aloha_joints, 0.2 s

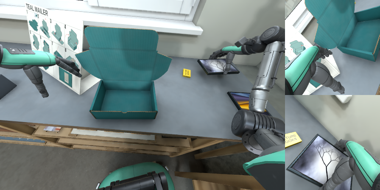R joints 50 39 22 81 35 -92 -20, 582 -553 854, 3 0 -100, 100 -7 3, 96, tips 17 -25 117, 21 115 117, 4 114 123, -12 113 119, -29 107 100. L joints 72 76 -42 125 92 -65 -1, 484 195 909, 5 -5 -100, -67 74 -7, 96, tips 15 12 123, 21 -105 124, 4 -106 125, -12 -107 121, -29 -104 102. Torso joints 133. Base. Head -12 36. Camera 203 -18 1159, 59 -16 -79, -19 -98 6
[1.258, 1.323, -0.740, 2.189, 1.609, -1.138, -0.022, 1.00, 0.015, 0.012, 0.123, 0.021, -0.105, 0.124, 0.004, -0.106, 0.125, -0.012, -0.107, 0.121, -0.029, -0.104, 0.102, 0.880, 0.681, 0.390, 1.407, 0.612, -1.597, -0.351, 1.00, 0.017, -0.025, 0.117, 0.021, 0.115, 0.117, 0.004, 0.114, 0.123, -0.012, 0.113, 0.119, -0.029, 0.107, 0.100, 0.133, 0.000, 0.000, 0.000, -0.202, 0.633]

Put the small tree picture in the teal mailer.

[1.257, 1.324, -0.740, 2.190, 1.609, -1.136, -0.022, 1.00, 0.015, 0.012, 0.123, 0.021, -0.106, 0.124, 0.004, -0.106, 0.125, -0.012, -0.107, 0.121, -0.029, -0.105, 0.102, 0.908, 0.616, 0.304, 1.514, 0.553, -1.641, -0.210, 1.00, 0.010, -0.017, 0.119, 0.021, 0.109, 0.120, 0.006, 0.093, 0.127, -0.011, 0.101, 0.122, -0.029, 0.107, 0.101, 0.133, 0.000, 0.000, 0.000, -0.201, 0.634]
